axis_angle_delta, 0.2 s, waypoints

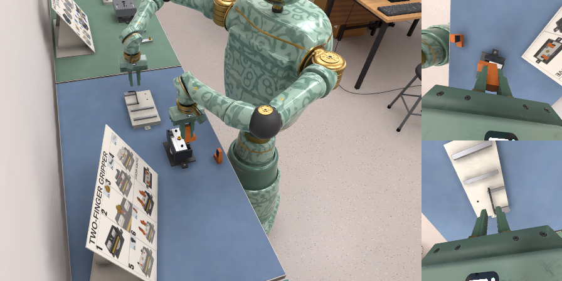R 382 -414 118, 1 0 -100, 92 -39 1, 20. L 412 5 164, 0 2 -100, 96 -27 -1, 19. Base. Camera 948 716 1040, -47 -52 -71, -78 62 7

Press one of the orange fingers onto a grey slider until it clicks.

right position: 0.0 0.0 0.0
left position: -0.2 -2.9 -0.9; rotation: -0.19 -0.06 -0.98 2.7; gripper: 0.0
base: 0.0 0.0 0.0
